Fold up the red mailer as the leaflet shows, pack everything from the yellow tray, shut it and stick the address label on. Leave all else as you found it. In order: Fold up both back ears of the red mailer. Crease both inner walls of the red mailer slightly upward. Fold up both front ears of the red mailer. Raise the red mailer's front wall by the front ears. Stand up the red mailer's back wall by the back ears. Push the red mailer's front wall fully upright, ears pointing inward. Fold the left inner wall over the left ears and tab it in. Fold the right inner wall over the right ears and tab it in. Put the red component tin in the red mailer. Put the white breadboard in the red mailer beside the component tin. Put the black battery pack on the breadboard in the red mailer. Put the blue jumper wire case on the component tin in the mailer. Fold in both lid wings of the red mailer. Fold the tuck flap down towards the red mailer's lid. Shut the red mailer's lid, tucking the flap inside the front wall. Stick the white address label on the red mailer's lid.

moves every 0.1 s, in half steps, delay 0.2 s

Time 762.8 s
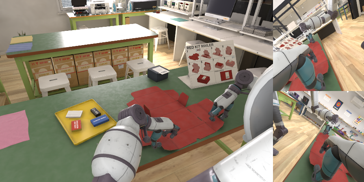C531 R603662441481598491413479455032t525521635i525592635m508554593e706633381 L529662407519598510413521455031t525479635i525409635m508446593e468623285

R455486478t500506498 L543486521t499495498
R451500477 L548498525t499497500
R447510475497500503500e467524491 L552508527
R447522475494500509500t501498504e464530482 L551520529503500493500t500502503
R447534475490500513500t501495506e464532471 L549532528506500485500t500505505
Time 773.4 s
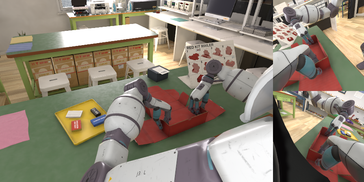C531 R584661456508598484411500455000t521549652i529565653m506567655e678632406 L528661431509598484411500454000t522451652i529434653m506435655e474620324

Rt499500500i499500500m500501500 Lt500501500i501500500m499500500
Rt500499500i499501500 Li500499500m500499500
hold
Rt500500499i500501500m500501500 Lt500500499i499499500m501499500
Rt500499500i500502500m500502500 Lt500501500i500498500m500498500
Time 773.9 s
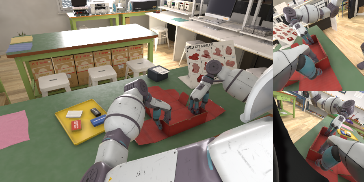C531 R584662456508598484411500455000t521547653i529567654m506568655e678632405 L528661431508598484411500454000t522454653i529433654m505434655e474620324

Rt500495500i500506500m500507500 Lt500505500i500494500m500493500
Rt500489500i500511500m500511499 Lt500510500i501489500m500488499
Rt500488501i500513501m500512500 Lt500512500i501487500m500487499
Rt500488501i500512501m500511500 Lt500512501i501487501m500488500
Rt500492501i500509501m500508500 Lt500509500i501490501m500491500
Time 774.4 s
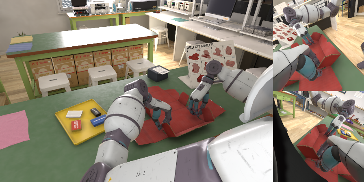C531 R584662456508598485411500455012t521541652i530573654m506575655e678632405 L528662431508599485411500454012t522459653i529426654m506426655e473620324

Ri500505500 Lt500505500i500495500
Rt500498500 Li500499500
hold
hold
L500498500
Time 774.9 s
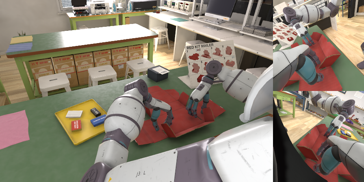C531 R584662456508599485411500455037t521529653i530587655m506587655e678632405 L528662431508599485411500454038t522471653i530413654m506413654e473620324

R501468503502500501500 L497468501502500501500
R502424507507500503500 L495424502505500504500
R500398515511500504500 L490400509509500506500
R496404520509500506500e514460542 L486406518511500504500
R485428539505500504500e502454555 L477428536507500503500
R476450561 L467450558
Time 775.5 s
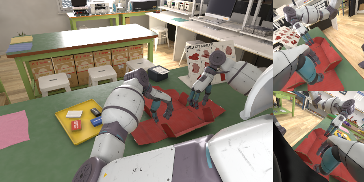C531 R584647458506599490411501455037t521529653i530587655m506587655e679629409 L527646433505599490411500454038t522472653i530413654m506413654e470616325

R462478580 L459480578
R455496594496500499500 L451498592496500499500
R453510593494500498500 L452510595494500498500
R455516588495500496500 L455516588494500498500
R466514564 L468514565
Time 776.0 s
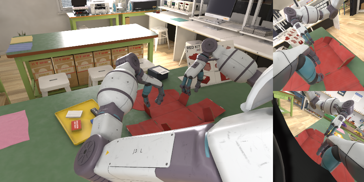C531 R576638477505599490411500455037t521529653i530587655m506587655e670619423 L516638451505599490411500454038t522472653i530413654m506413654e471609339

R482508536 L482508536499500502500
R494504510502500501500 L493502512
R499500502
hold
L500502500500500500500
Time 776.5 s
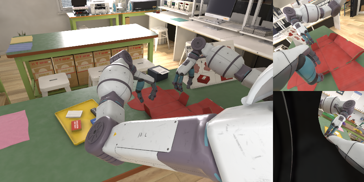C531 R570641488507599487411500454037t521529653i530587655m506587655e657612431 L510640463506599487411500455038t522472653i530413654m506413654e476604352

hold
hold
R504518500 L504518501
R507538498 L506538500
R508550497500502500500 L506550500
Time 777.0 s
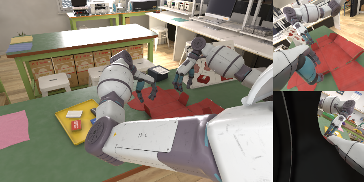C531 R570641489506599488411500455037t521529653i530587655m506587655e657613431 L510640463506599487411500455038t522472653i530413654m506413654e476604352

R506546500 L506546502
R507546498 L506544502500502500500
R507544498 L504544500
R504528500 L503528499
L503510499
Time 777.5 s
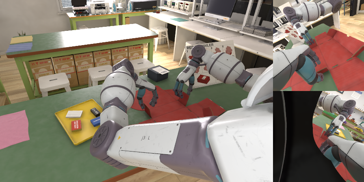C531 R572653488506599487411500455037t521529653i530587655m506587655e659616428 L512653463506599487410500456038t522472653i530413654m506413654e479607352

hold
R501500498
hold
hold
Rt500505500i500496500m500496500 Lt500497500i500503500m500503500
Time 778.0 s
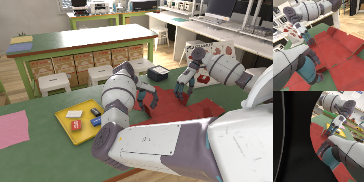C531 R572656488506599488411500455037t521529653i530587655m506587655e659617427 L512655463506599487410500456038t522472653i530413654m506413654e480609352

Rt500506500i500495500m500495500 Lt500495500i500504500m500505500
Rt500506500i500495500m500495500 Li500504500
Rt500505500i500495500m500495500 Lt500496500i500504500m500505500
Rt500504500i500495500m500495500 Lt500497500i500504500m500505500
Rt500504500i500495500m500495500 Lt500497500i500504500m500505500
Rt500505500i500495500m500495500 Lt500497500i500505500m500505500
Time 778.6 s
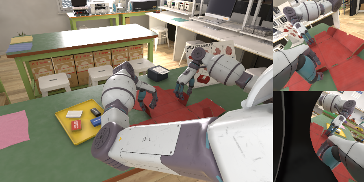C531 R572656488506599488411500455025t521536653i530581655m506581655e659617427 L512655463506599487410500456028t522467653i530418654m506418654e480609352

Rt500505500i500495500m500495500 Lt500497500i500505500m500505500
Rt500505500i500494500m500495500 Lt499497500i500505500m500505500
Rt500505500i500494500m500495500 Lt499496500i500505500m500505500
Rt500505500i500494500m500495500 Lt500496500i500505500m500505500
Rt500505500i500494500m500495500 Lt500496500i500505500m500505500
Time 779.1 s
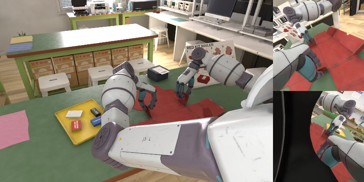C531 R572656488506599488411500455010t521542653i530573655m506573655e659617427 L512655463506599487410500456016t522462653i530425655m506426654e480609352

Rt500505500i500495500m500495500 Lt500496500i500505500m500505500
Rt500506498i500495498m500498499 Lt500496500i500505500m500505500
Rt502518493i500489495m500496497 Lt500496500i500505500m500503500
Rt503529487i499482491m501492495 Lt500496499i500503499m500502499
Rt504530487i499480491m501491495 Lt502484495i500509496m500505497
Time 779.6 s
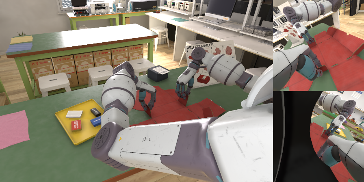C531 R572655488506599488411500455000t521546654i530566655m506567655e659617427 L512655463506599487410500456003t521457653i530433655m506434655e480609352

Rt503530487i499479490m501490495 Lt503474489i499516492m501509495
Lt503471487i499518491m501510494
Lt503471488i499518491m501512494
R500500500
Li503518492
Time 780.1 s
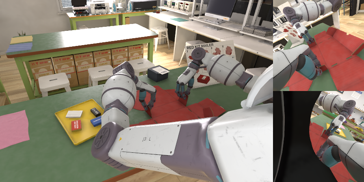C531 R572656488506599488410500456000t522549653i530566655m506567654e659617427 L512655463506599487410500456000t521453652i528436654m506435654e480609352

hold
R502498494507500503500 L504498495509500504500e488502482
R505494483522502509500 L511496487522500511500
R507492472533502515500 L518492477532500517500
R509490467536500518500 L522492472537500516500
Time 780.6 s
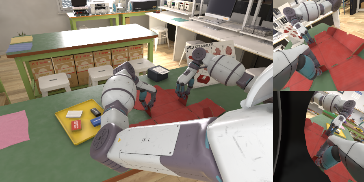C531 R572656488504600491410500456000t521549653i530566654m506567654e660618426 L513655463504600491410500456000t520453652i525436653m505435654e479609350

R510492469536500518500 L519494473537500516500
R510496474536500518500 L517498474537500516500
R512500475536500518500 L515502474537500516500
R513500473536500518500 L513504473537500516500
R513502473538500517500 L514504471537500516500
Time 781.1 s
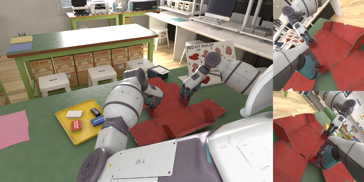C531 R573654481489597523410500456000t521549653i530566654m506567654e678626413 L517653458488597523410500456000t520453652i526436653m505435654e473615332

R515504474538500517500e555528425 L514508471538500517500
R514510475534500518500e550528423 L515512474537500516500
R514514475530498516500e544524425 L515516474531500514500
R514518475523500511500e537516437 L512522475522500511500
R514520475513500505500e528510455 L512526475510500506500
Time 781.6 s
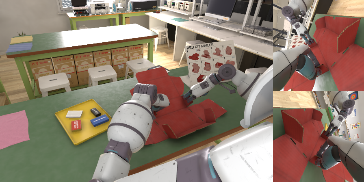C531 R576654475475582551410500456000t521549653i530566654m506567654e693633395 L520653452475582552410500455000t520453652i526436653m505435654e472622313

R511526477 L512534475504500501500
R511532477 L509540476
R511538477t505530487 L508546475
R510542480 L508550480
R507532488 L505538487
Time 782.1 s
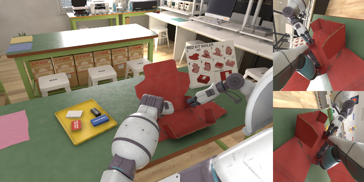C531 R580658469471576559410500456000t520549653i529566654m506567653e701635384 L523656445471576559410500456000t518453652i525436653m505436654e473626302

L500526494m501510495
R500510500
R499508502
Rt507530487
Rt505521492i500486494m500494498
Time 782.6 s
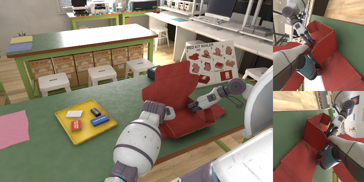C531 R581662466471576559410500456000t520549653i529566654m506567653e703636380 L525661443471576559410500456000t519453652i525436653m505436653e474628298

Rt501506498i500496498m500498499
Rt499500500i499500500m500501500
Rt500499500i499501500 L497512503
Ri500501500
Rt501500500i500501500m500501500
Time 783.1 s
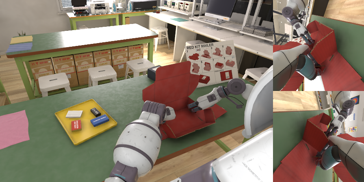C531 R581662466471576558410500456000t520547653i529567655m506568654e703636379 L525661443471576559410500456000t519453652i525436653m505436653e474628298

Rt501498500i500503500m500503500
Rt501493500i500508500m500508500
Rt501489499i500511500m500511500
Rt501489500i500512500m500512501
Rt501492500i500509500
